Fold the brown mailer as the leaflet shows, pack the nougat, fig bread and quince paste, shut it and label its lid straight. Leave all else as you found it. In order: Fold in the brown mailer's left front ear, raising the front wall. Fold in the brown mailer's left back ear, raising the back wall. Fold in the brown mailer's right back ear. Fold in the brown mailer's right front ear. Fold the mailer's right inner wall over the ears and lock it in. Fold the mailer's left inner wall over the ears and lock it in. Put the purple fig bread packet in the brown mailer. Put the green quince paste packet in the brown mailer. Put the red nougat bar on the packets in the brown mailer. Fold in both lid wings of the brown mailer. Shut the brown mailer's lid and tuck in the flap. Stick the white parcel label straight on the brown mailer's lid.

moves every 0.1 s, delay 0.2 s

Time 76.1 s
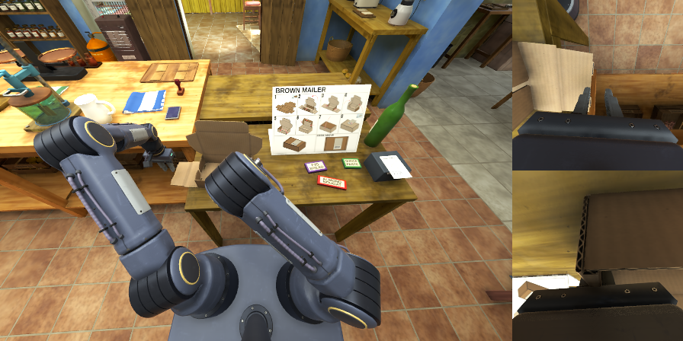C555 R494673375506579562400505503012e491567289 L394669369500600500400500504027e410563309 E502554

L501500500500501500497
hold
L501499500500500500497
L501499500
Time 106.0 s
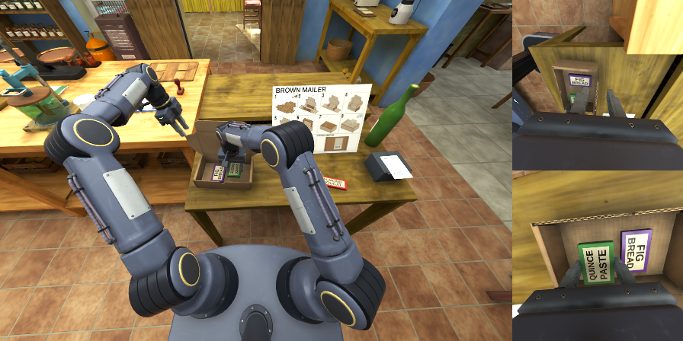C555 R474667366500600500400500505059e515568312 L424625387527596498504501600034e412563309 E502554

R501508499501500500509
hold
hold
hold
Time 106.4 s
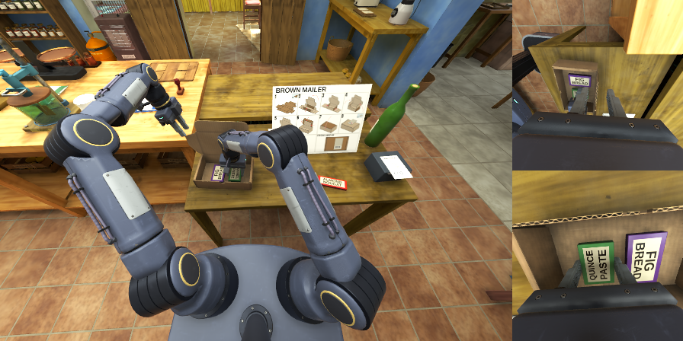C555 R474675366500600500400500505059e514572314 L424625387527596498504501600034e412563309 E502554

hold
hold
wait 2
R501477499500493501500
R502455498500487501500
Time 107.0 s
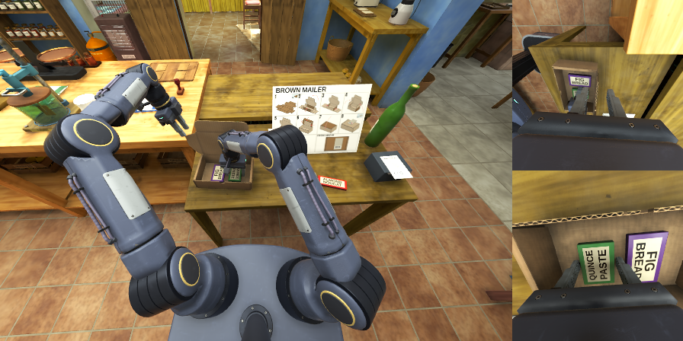C555 R474675366500600501400500505068e514572314 L424625387527596498504501600034e412563309 E502554

R507448498500484500500
R515458497499484499500
R531476496500484500500
R547492494500485500500
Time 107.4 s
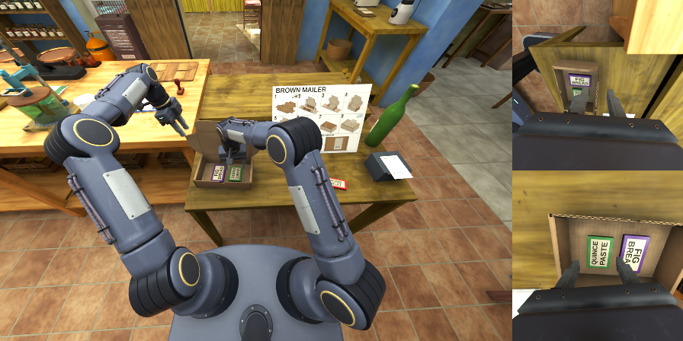C555 R475658366500600500401500486068e518564311 L424625387527596498504501600034e412563309 E502554

R554499492500485500500
R554501492500485500500
R554501492500485500500
R554501492500484500500
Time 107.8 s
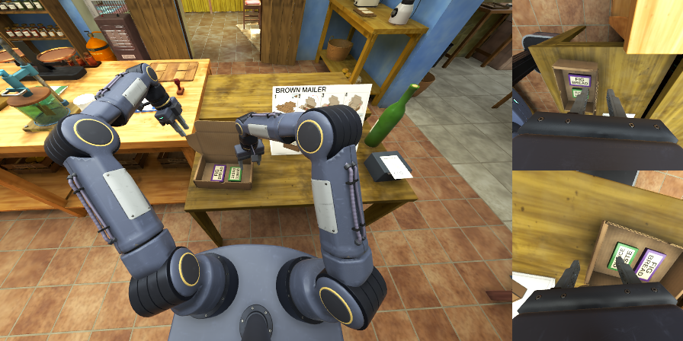C555 R495654363500600501407500463068e532555308 L424625387527596498504501600034e412563309 E502554

R553501492500485500500
R554502493500485499500
R554503494500485499500
R553504494499485500500
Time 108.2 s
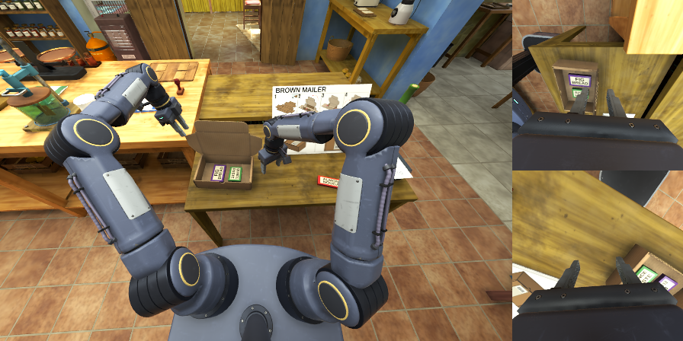C555 R518655360499600501418500442068e549550306 L423625387527596498504501600034e411563309 E502554

R553505494499485500500
R554506494500484500500
R553505495501484500500
R553505495500485499500
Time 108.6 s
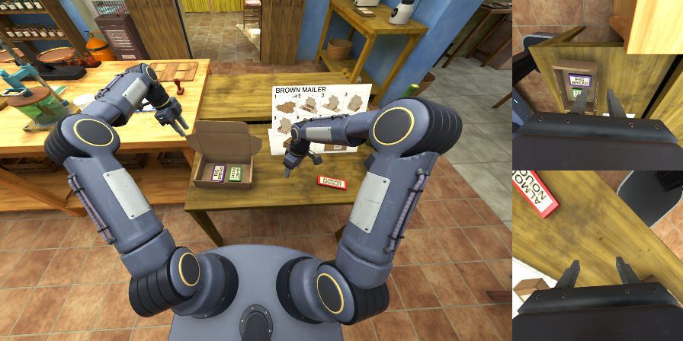C555 R542657358500600500434500425068e563548303 L423625387527596498504501600034e411563309 E502554

R554505495500485499500
R554505494500484500500
R554505494500484500500
R551506494500485500500
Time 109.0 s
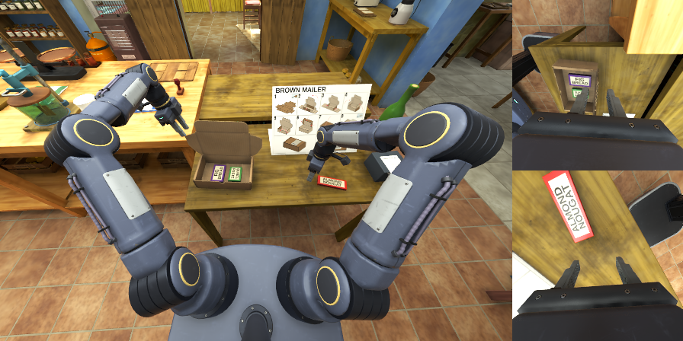C555 R565660356500600500453500412068e576549299 L423625387527596498504501600034e411563309 E502554

R544510495500487500500
R535513496500490500500
R519509498500495499500
R506503499501498499500
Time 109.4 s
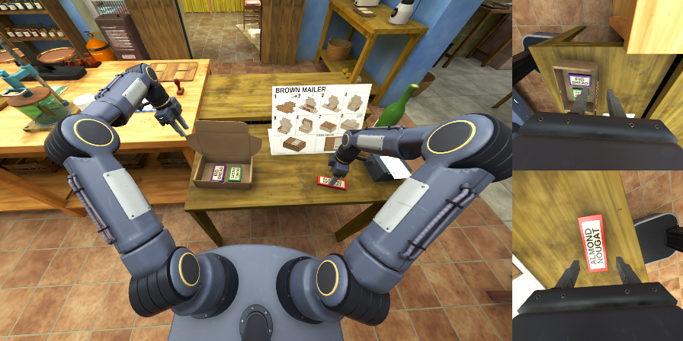C555 R586664355499600500473499404068e587552296 L423625387527596498504501600034e411563309 E502554

hold
R500499498500500500500
R500499499
hold
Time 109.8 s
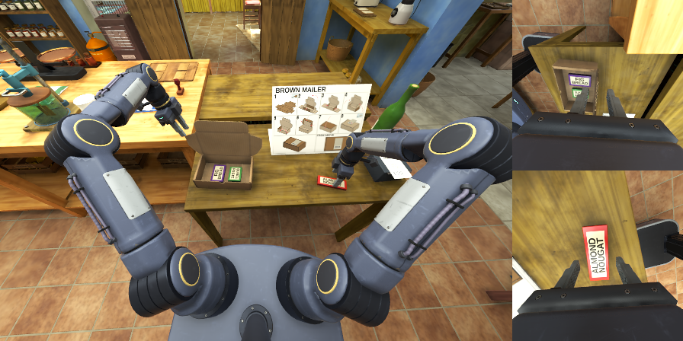C555 R589665354500600500476500403068e589554296 L423625387527596498504501600034e411563309 E502554

hold
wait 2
R499500499
hold
hold
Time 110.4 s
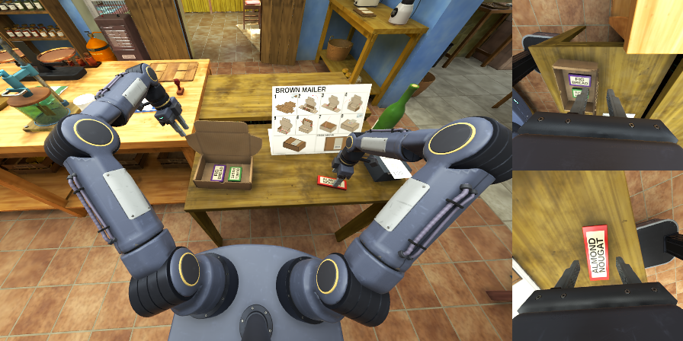C555 R589665354500600500476500403068e589554296 L423625387527596498504501600034e411563309 E502554

R500499499
hold
R500505499500500500497
R500517499
R501524499
R501523499
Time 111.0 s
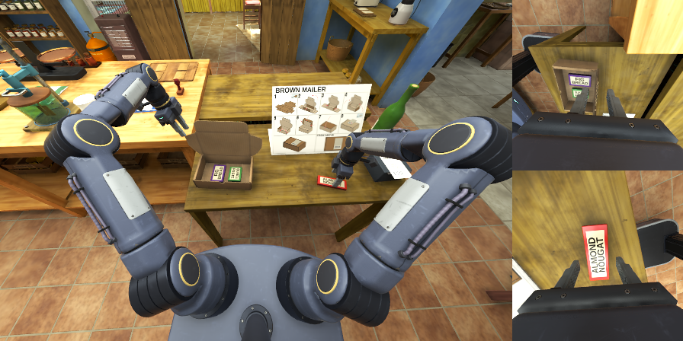C555 R588666354500600500476500403068e589554297 L423625387527596498504501600034e411563309 E502554

R500515499
R499505499501501500497
hold
R500499499500500500500
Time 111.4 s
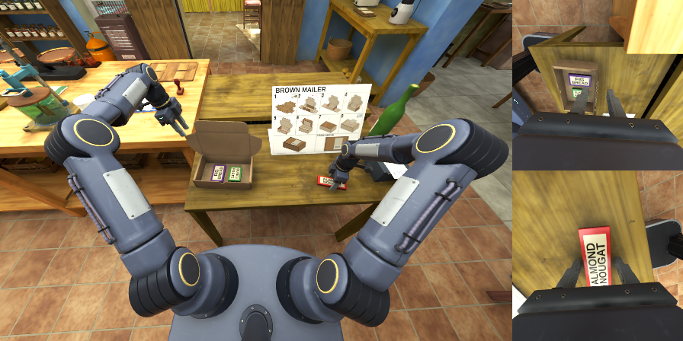C555 R589676354500600500476500403065e590559301 L423625387527596498504501600034e411563309 E502554

R500499499500500500497
hold
R500499499500500500497
hold
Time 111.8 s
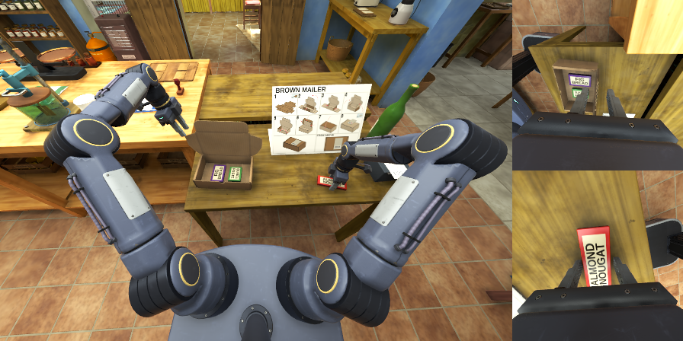C555 R589676354500600500476500403059e590559301 L423625387527596498504501600034e411563309 E502554

R500500499500500500497
hold
R500499499500500500497
hold
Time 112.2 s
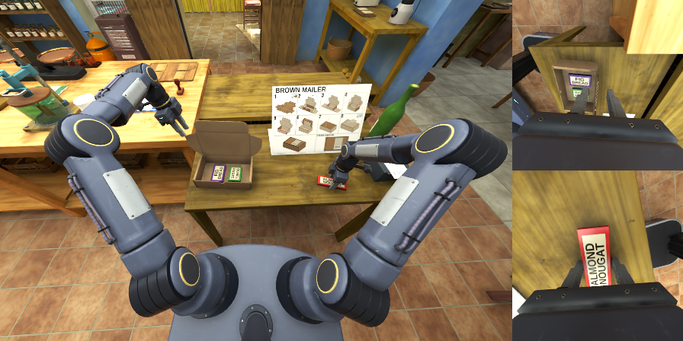C555 R589676354500600500476500403053e590559301 L423625387527596498504501600034e411563309 E502554

R500499500500500500497
hold
hold
hold
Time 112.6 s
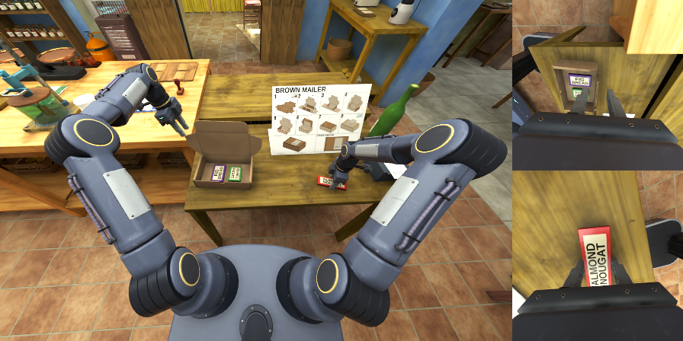C555 R589676354500600500475500403049e590559301 L423625387527596498504501600034e411563309 E502554

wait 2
R497481499501500500497
R491465499501499500500
R475467501500498500500
R459479502499498500500
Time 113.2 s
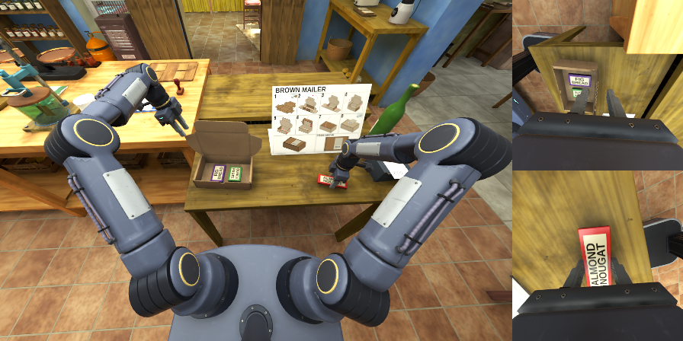C555 R588671354500600501476501403049e589557299 L423625387527596498504501600034e411563309 E502554

R451488503500498500500
R447490504500498500500
R448491504500498500500
R448492504500497500500
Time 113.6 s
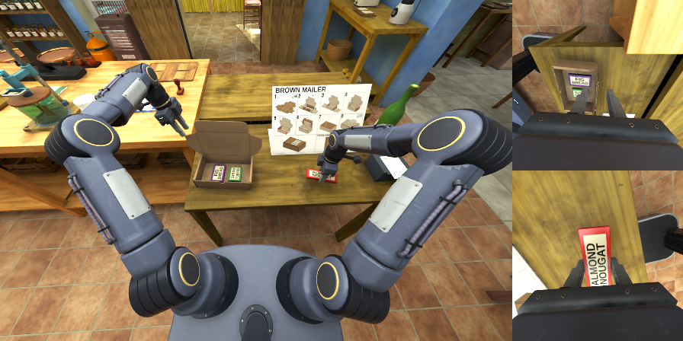C555 R570662356500600501479500402048e583551297 L423625387527596498504501600034e411563309 E502554

R448492503500497500500
R447492503500498500500
R447491504500498501500
R449491504500497501500
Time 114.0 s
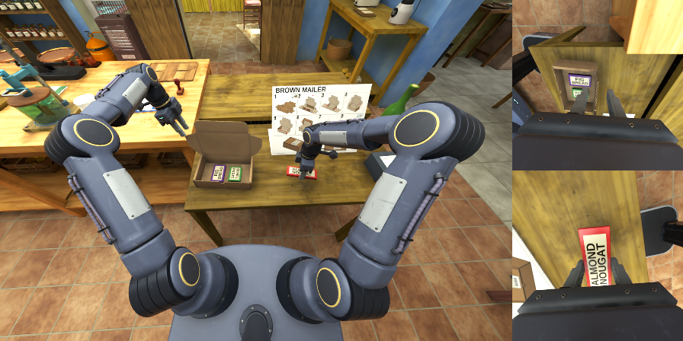C555 R547659358500600500482500402048e573550302 L423625387527596498504501600034e411563309 E502554

R448492504
R448493504500498500500
R448495503500497500500
R447497503
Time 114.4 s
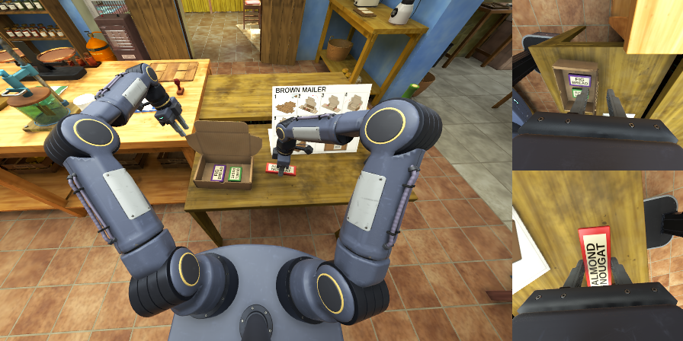C555 R524656360500600500486500401048e562551306 L423625387527596498504501600034e411563309 E502554

R448498503501498501500
R447499503501497501500
R447499503500497500500
R448499503500498500500
